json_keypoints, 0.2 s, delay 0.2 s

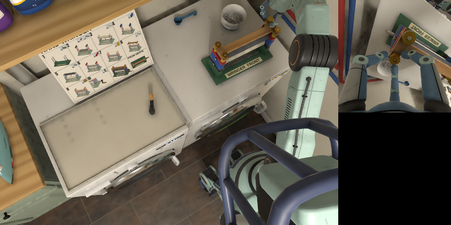R 506 -377 201, 0 1 -100, 6 100 1, 35, tips 0 -26 146, 22 13 147, -22 13 146. Base. Camera 125 349 1125, 25 -15 -96, -51 -86 0
{"arm": {"points": [505.5, -378.3, 321.3, 504.2, -404.9, 201.1, 507.7, -349.9, 201.5], "thumb": [0.0, -25.7, 146.4], "index": [22.3, 12.5, 146.7], "middle": [-21.7, 13.1, 146.2]}, "base": [0.0, 0.0, 0.000]}

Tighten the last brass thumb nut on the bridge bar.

{"arm": {"points": [505.2, -377.9, 321.6, 521.0, -399.4, 201.4, 489.2, -354.5, 201.8], "thumb": [0.0, -25.5, 146.4], "index": [22.3, 12.5, 146.6], "middle": [-21.8, 13.2, 146.1]}, "base": [0.2, 0.0, 0.000]}
